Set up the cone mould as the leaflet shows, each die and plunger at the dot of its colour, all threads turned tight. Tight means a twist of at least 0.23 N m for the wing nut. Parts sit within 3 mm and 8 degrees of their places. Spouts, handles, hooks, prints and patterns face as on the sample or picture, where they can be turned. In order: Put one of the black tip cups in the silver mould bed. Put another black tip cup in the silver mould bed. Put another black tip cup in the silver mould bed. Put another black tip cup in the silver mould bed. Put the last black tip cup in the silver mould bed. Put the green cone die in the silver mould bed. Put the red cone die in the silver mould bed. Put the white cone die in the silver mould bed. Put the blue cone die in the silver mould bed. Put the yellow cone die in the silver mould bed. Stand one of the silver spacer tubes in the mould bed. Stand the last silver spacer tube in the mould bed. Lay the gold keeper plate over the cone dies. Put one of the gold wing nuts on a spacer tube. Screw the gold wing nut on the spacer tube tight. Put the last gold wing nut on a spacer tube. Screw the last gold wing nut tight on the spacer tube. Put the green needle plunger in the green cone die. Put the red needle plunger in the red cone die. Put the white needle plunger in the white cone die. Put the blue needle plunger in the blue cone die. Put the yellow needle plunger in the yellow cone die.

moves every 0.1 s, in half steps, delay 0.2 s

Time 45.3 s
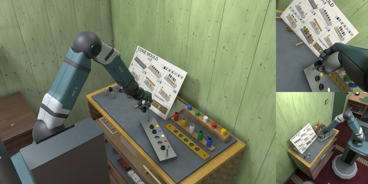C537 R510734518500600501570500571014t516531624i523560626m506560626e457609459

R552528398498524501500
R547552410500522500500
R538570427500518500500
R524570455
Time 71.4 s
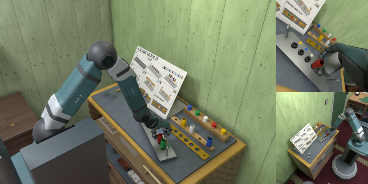C537 R526743484499600501589500546037t515521624i524572625m507572625e468610448

R591484545499498498500
R599496549
R599504549
R596510547500500500500
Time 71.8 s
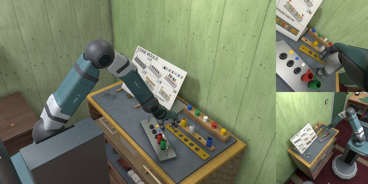C537 R541737491500600501589500546037t515521624i524572625m507572625e472614449

R596518546
R591524543499498498500
R569528533
R547526523
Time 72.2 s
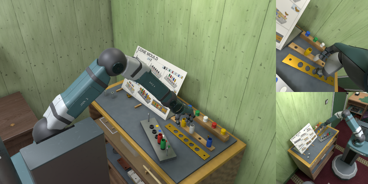C537 R561739501499600500589501546037t515521624i524572625m507572625e482627455

R524518511
hold
hold
hold
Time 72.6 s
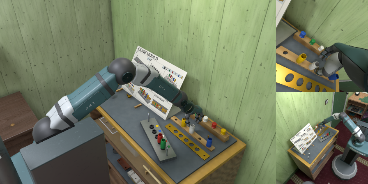C537 R569744505500600500588500547037t515521624i524572625m507572625e486634456

R500512500
R500526500
R500536500
R500538500t501505500i500496500m500496500
